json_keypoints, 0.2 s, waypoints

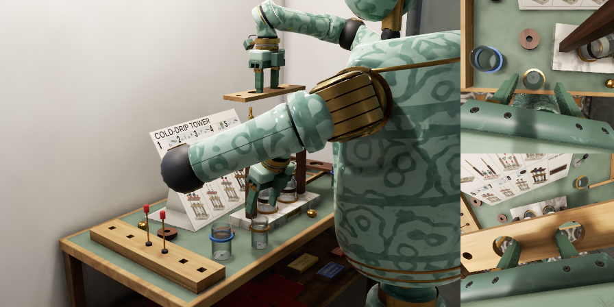R 468 -168 360, 0 0 -100, -10 -100 0, 57. L 359 39 115, 33 -9 -94, -25 -97 0, 68. Base. Camera -215 984 564, 55 -79 -27, -82 -57 -2
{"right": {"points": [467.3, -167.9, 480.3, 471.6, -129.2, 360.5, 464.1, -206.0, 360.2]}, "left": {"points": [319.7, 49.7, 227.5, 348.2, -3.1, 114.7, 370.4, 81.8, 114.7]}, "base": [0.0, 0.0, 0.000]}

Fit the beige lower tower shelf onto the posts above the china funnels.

{"right": {"points": [449.6, -165.8, 479.8, 452.0, -132.4, 359.7, 445.4, -199.7, 359.9]}, "left": {"points": [321.0, 52.6, 210.9, 349.6, -0.3, 98.2, 372.0, 84.5, 98.2]}, "base": [-0.1, -0.2, -0.001]}
